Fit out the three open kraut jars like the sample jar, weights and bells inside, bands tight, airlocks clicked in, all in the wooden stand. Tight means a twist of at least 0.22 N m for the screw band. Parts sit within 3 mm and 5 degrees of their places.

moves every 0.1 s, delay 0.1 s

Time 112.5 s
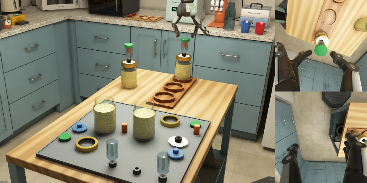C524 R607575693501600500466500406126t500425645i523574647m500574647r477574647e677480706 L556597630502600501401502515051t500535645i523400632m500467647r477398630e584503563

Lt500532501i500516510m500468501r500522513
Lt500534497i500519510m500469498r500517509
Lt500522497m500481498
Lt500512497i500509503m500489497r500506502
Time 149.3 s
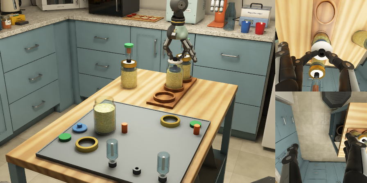C524 R607575693501600500466500406126t500425645i523574647m500574647r477574647e677480706 L543616603501600500407501537017t500520644i523409638m500485646r477418643e573517541

L501506498t500496499m500505499
L500505498t500499500m500502500
Lt500501500m500500499
L501500499m500500499
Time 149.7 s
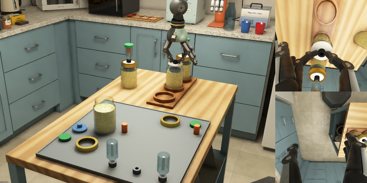C524 R607575693501600500466500406126t500425645i523574647m500574647r477574647e677480706 L543619602501600499407501537018t500520644i523409638m500485647r477418643e573519541

Lt500501500m500499500
Lt500501500m500499500
Lt500504500m500497500
Lt500506500m500496500
Lt500506500
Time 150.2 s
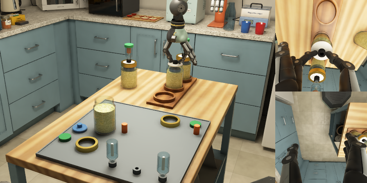C524 R607575693501600500466500406126t500425645i523574647m500574647r477574647e677480706 L543620602501600499407501537023t500523644i523409638m500482646r477418643e573519541

Lt500505500
hold
L501498499
L501495499t500501500
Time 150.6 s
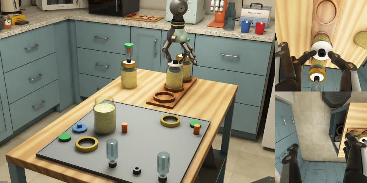C524 R607575693501600500466500406126t500425645i523574647m500574647r477574647e677480706 L543620602501600499407501537031t500528644i523409638m500480647r477418643e573519541

L501492499t500499500i500497498m500498500r500494497
L501490498t500497500i500493495m500497500r500487492
L501491498r500487491
L501494498r500489492
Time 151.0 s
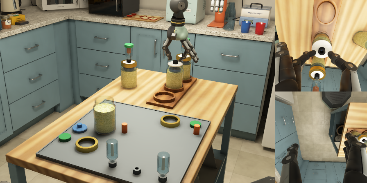C524 R607575693501600500466500406126t500425645i523574647m500574647r477574647e677480706 L543616602501600499407501537032t500527644i523405636m500478647r477409639e573517541

L501497499i500496497r500491493
Li500496497
Li500496496r500496497
Li500496496r500498498
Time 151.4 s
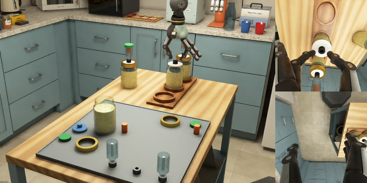C524 R607575693501600500466500406126t500425645i523574647m500574647r477574647e677480706 L543616602501600499407501537031t500526644i523401633m500477647r477399631e573517540

Lt500500501i500497497m500499500
Lt500508503i500500499m500491502r500504503
Lt500523505i500509506m500475504r500508506
Lt500537503i500518511m500464502r500515510
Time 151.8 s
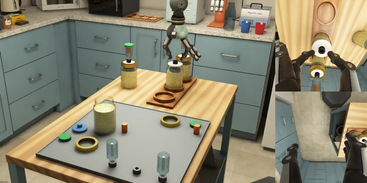C524 R607575693501600500466500406126t500425645i523574647m500574647r477574647e677480706 L543616602501600499407501537040t500529646i523404635m500471648r477403634e573517540

Lt500541498i500516508m500465498r500519510
Lt500529496i500508504m500472496
Lm500484497
Lt500510497i500503500m500492498r500503500
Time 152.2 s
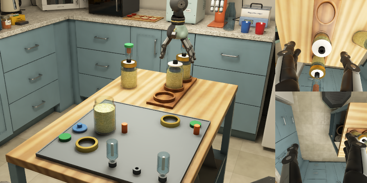C524 R607575693501600500466500406126t500425645i523574647m500574647r477574647e677480706 L543616602501600499407501537121t500569647i523422646m500430648r477424646e573517540

Lt500507498i500504501
Lt500504499
L501499497t500498500i500503500m500502500r500502500
L500497492500497500500t500494500i500506500m500506500r500506500
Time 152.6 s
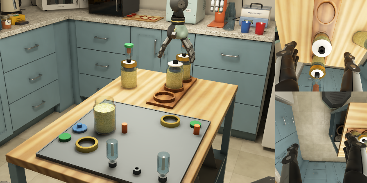C524 R607575693501600500466500406126t500425645i523574647m500574647r477574647e677480706 L543616602501600499407501537126t500576645i523426647m500426647r477427646e573517540

L498496484500494500500t500491500i500508500m500508500r500509500e499496490
L495496473500490500500t500490500i500509500m500509500r500510500
L493497463500486500500t500491500i500510500m500510500r500510500
L492498452500482500500t500492500i500511500m500511500r500510500
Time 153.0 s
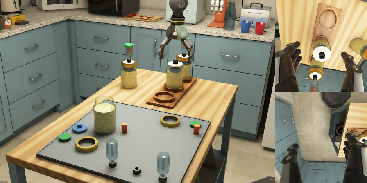C524 R607575694501600500466500406126t500425645i523574647m500574647r477574647e677480706 L541614594501600499403501526111t500565646i523437647m500437647r477438647e573515535

L492498445500479500500t500494499i500510500m500510500r500505500
L491499442500478500500t500494499i500504500m500504500r500505500
L491499441500477500500t500494499i500503500m500503500r500504500e506499456
L492499442500477501500t500502500i500501500r500503500e509492460
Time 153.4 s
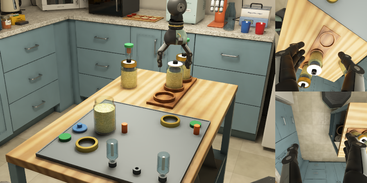C524 R607575693501600500466500406126t500425645i523574647m500574647r477574647e677480706 L537614571501600500400501494093t500558645i523446647m500446647r477445647e573516515

L492500441500477501500t500503500m500501500r500501500e511495460
L493503442500478500500t500499500i500501500m500501500r500501500e511502464
L494507443500478500500t500498500i500499500m500500499
L494517445500477500500t500494500i500502500m500502500r500503500
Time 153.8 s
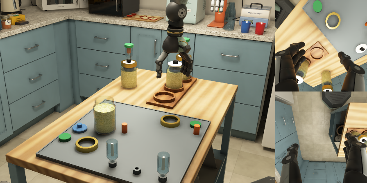C524 R607575693501600500466500406126t500425645i523574647m500574647r477574647e677480706 L533615546500600500408500461092t500558645i523447647m500448647r477447647e578514496

L495529451500477500500t500497500i500501500m500501500r500501500
L496538461499478500500t500497500r500501500
L498544469499478500500t500499500m500499500r500499500
L499542481500481501500
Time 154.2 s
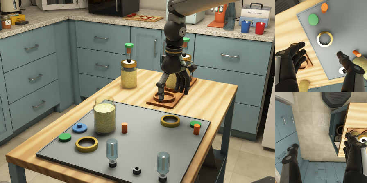C524 R607575693501600500466500406126t500425645i523574647m500574647r477574647e677480706 L531626527501600500424501435088t500554645i523448647m500449647r477449647e582522485

L501535490500485501500
L501525496500491501500
L501516499500496501500
L501507500
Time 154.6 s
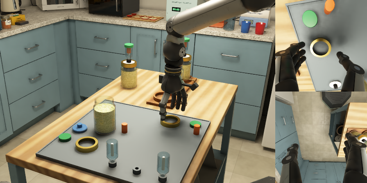C524 R606575693501600500466500406126t500425645i523574647m500574647r477574647e677480706 L530643522500600500441500419088t500554645i523448647m500448647r477448647e582531484

L502502500500499500500
hold
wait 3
L501498501
L501498502
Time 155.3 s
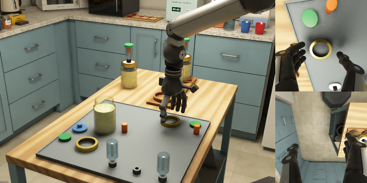C524 R606575693501600500466500406126t500425645i523574647m500574647r477574647e677480706 L531644522500600500442500418088t500554645i523448647m500448647r477448647e582532485

hold
hold
hold
L501501500
L501504500500501500500
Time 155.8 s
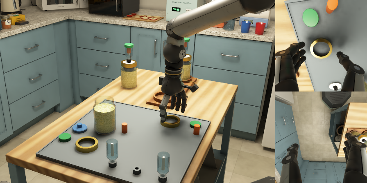C524 R607575693501600500466500406126t500425645i523574647m500574647r477574647e677480706 L531644522500600500442500418088t500554645i523448647m500448647r477448647e582532485

L501508500
L501511500t500498500i500501500m500502500r500502500
L501511499t500495500i500504500m500505500r500505500
L501508499
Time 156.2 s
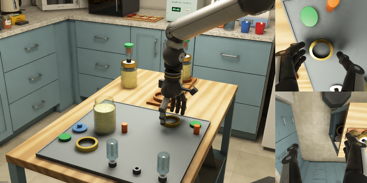C524 R607575693501600500466500406126t500425645i523574647m500574647r477574647e677480706 L531648522500600500441500419088t500554645i523448647m500448647r477448647e581534486

L501505500i500504500m500505500r500505500
L502503500t500498500i500504500m500505500r500505500
Lt500498500i500504500m500505500r500505500
Lt500497500i500504500m500505500r500505500
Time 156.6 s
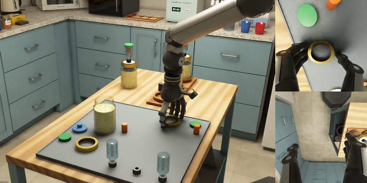C524 R606575693501600500466500406126t500425645i523574647m500574647r477574647e677480706 L531651522500600500441500419078t500550645i523453647m500454647r477454647e581535487

Lt500496500i500504500m500505500r500505500
Lt500496500i500505500m500505500r500505500
L501499500t500501500i500505500m500501500r500505500
Li500505500r500505500
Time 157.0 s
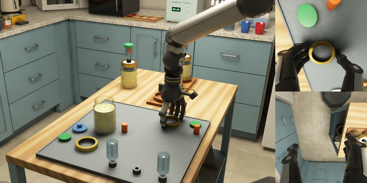C524 R607575693501600500466500406126t500425645i523574647m500574647r477574647e677480706 L531651522500600500441500419072t500548645i523457647m500458647r477460647e581535487

Li500505500r500505500
Li500505500r500505500
Li500505500r500505500
Li500505500r500499500
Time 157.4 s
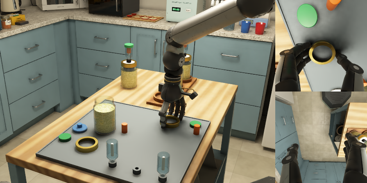C524 R607575693501600500466500406126t500425645i523574647m500574647r477574647e677480706 L531651522500600500441500419073t500549645i523463647m500458647r477465647e581535487

Li500505500r500499500
Li500506500
L501498500t500494500i500502500m500502500r500503500
L501493500500499500500t500484499i500506499m500507500r500508499
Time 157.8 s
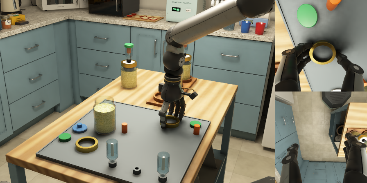C524 R607575693501600500466500406126t500425645i523574647m500574647r477574647e677480706 L531651522500600500441500419073t500550645i523468647m500459647r477465647e581535487

L501485501501497500500t500474497i500511497m500512499r500512498
L502474502501493500500t500474496i500513496m500512498r500513497
L502465504500488500500t500474496i500515496m500514498r500515497
L503458511500484500500t500474496
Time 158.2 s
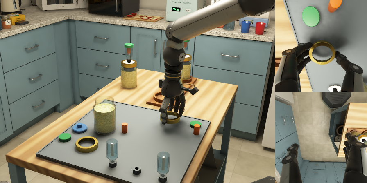C524 R606575693501600500466500406126t500425645i523574647m500574647r477574647e677480706 L531645522500600501446501416068t500546645i523468647m500460647r477466647e582533485

L505456516500483500500
L506457523499482500500e496482505
L507460529499481499500e493479513
L508463535500481499500e491477520
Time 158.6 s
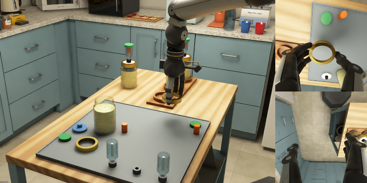C524 R607574693501600500466500406126t500425645i523574647m500574647r477574647e677479706 L532627529499600500468500405068t500546645i523468647m500461646r477467647e583526483

L509469537500481500500e491476523
L509474541500481500500e490477528
L509479545500481500500e489481533
L509486546500482499500e489490534
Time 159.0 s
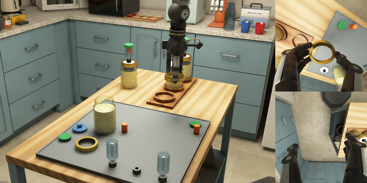C524 R606575693501600500466500406126t500425645i523574647m500574647r477574647e677479706 L535614543500600500493500400068t500546645i523468647m500461646r477467647e579515492

L509491547500482499500e489492539
L509495549500481500500e490493542
L508497549500481500500e491498543
L508499549501481500500e492505543
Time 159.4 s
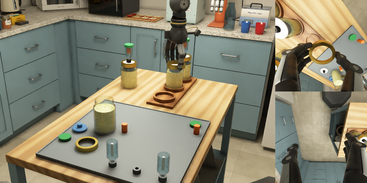C524 R606575693501600500466500406126t500425645i523574647m500574647r477574647e677480706 L538609566500600500524500403068t500546645i523468647m500461646r477467647e575511507

L507500548501482500500e495502544
L506501547500482500500e498499548
L505501548500482501500e500502548
L505504542501484501500e501507541
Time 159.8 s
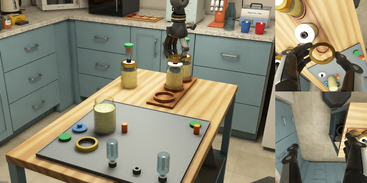C524 R607575693501600500466500406126t500425645i523574647m500574647r477574647e677480706 L541609588501600500550499413068t500546645i523468647m500461646r477467647e573511526

L505507533501487500500e501512532
L503510518501491500500e501511522
L501511507500495500500e501509512
L500507500e500507506
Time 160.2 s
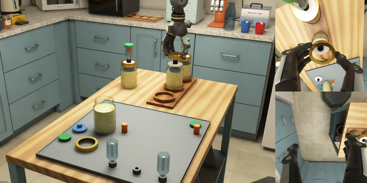C524 R607575694501600500466500406126t500425645i523574647m500574647r477574647e677480706 L543613603501600500566500425068t500546645i523468647m500461646r477467647e573514540

L501501498
L501499498501500501500
hold
L501499499
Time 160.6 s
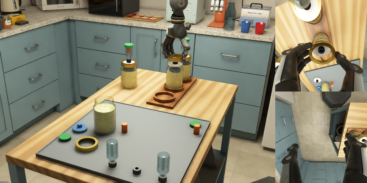C524 R607575693501600500466500406126t500425645i523574647m500574647r477574647e677479706 L543615603500600500568500426068t500546645i523468647m500461646r477467647e573516540

hold
hold
L501499498
L501499497
hold
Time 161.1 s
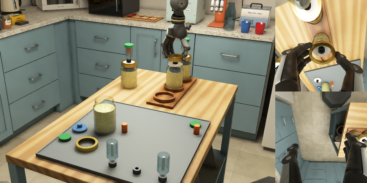C524 R607575693501600500466500406126t500425645i523574647m500574647r477574647e677480706 L543615603500600500568500426068t500546645i523468647m500461646r477467647e573516540

hold
hold
L500502500499500501500
L499505501499500502500
L500508501
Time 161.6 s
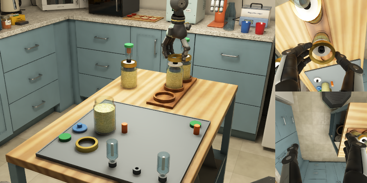C524 R607575693501600500466500406126t500425645i523574647m500574647r477574647e677479706 L542615603499600500568500426068t500546645i523468647m500461646r477467647e573516540

L501510499
L501511498
L501511498
L501508499
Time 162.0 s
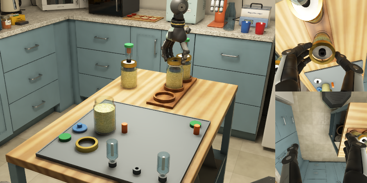C524 R607575693501600500466500406126t500425645i523574647m500574647r477574647e677479706 L542619603498600499568501426068t500546645i523468647m500461646r477467647e573518541

L501504499500502500500
L501501498500512500500
L501501498500524500500
L501501499500538500500
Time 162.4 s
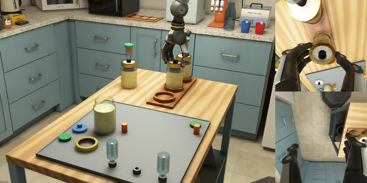C524 R607575693501600500466500406126t500425645i523574647m500574647r477574647e677479706 L542622603498600500562501422068t500546645i523468646m500461646r477467647e573520542

L502501499500549500500e503487507
L502501498500553500500
L502500498500554500500
L502501498500553500500e502494505
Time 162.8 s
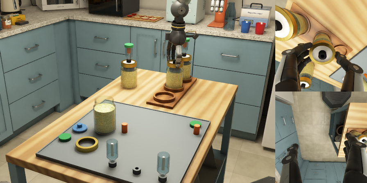C524 R607575693501600500466500406126t500425645i523574647m500574647r477574647e677480706 L543622603498600501500501400068t500546645i523468646m500461646r477467647e574514543

L501501498500554500500e500502502
L501501497500554500500
L501501497500554500500e500502503
L501501497500553500500e500504503
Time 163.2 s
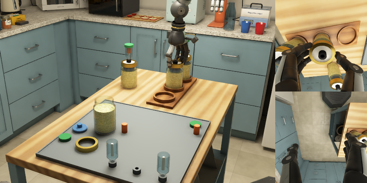C524 R607575693501600500466500406126t500425645i523574647m500574647r477574647e677480706 L543622603500600502428501431068t500546645i523468646m500461646r477467647e574512543

L501501497500553500500e500504504
L501501497500554500500e500504504
L500501498500553500500e500505505
L500501498500553500500e500505504
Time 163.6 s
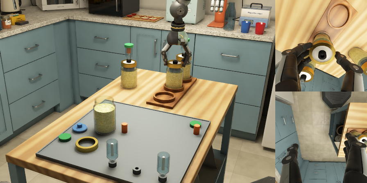C524 R607575693501600500466500406126t500425645i523574647m500574647r477574647e677480706 L543622602502600502400502505068t500546645i523468646m500461646r477467647e574512543

L500501498500553500500e501502507
L500501498500554500500e501502507
L500501498500553500500e500506505
L500501499500554500500e500506504
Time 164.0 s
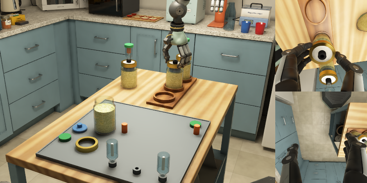C524 R607575693501600500466500406126t500425645i523574647m500574647r477574647e677480706 L543622602502600500433502575068t500546645i523468646m500461646r477467647e574513544

L500501499500554500500e501503506
L500501499500554500500e501502506
L500501499500554500500e500505505
L500501500500553500500e501503506
